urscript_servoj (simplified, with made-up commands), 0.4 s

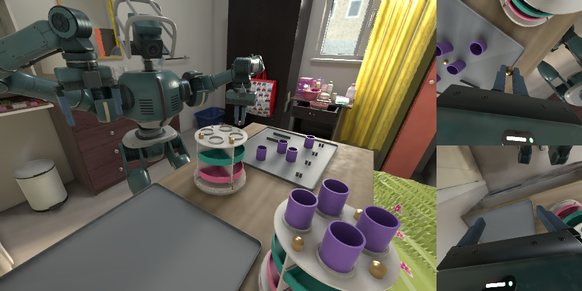R joints 134 56 -99 105 -58 110 38, 370 -261 1068, 0 0 -100, -26 96 0, 110. L joints 127 53 -109 112 -66 92 2, 401 226 963, 1 0 -100, -81 -59 0, 15. Torso joints 258. Base. Camera 970 -287 1240, -72 52 -46, 57 82 2
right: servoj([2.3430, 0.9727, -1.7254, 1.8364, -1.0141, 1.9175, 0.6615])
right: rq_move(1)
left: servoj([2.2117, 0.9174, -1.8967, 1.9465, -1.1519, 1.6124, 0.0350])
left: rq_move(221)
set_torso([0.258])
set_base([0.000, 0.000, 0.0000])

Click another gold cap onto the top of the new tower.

right: servoj([2.3430, 0.9726, -1.7252, 1.8354, -1.0136, 1.9176, 0.6612])
left: servoj([2.2421, 0.6388, -1.8212, 1.7828, -1.0216, 1.6214, 0.1468])
left: rq_move(255)
set_base([0.000, 0.000, 0.0003])
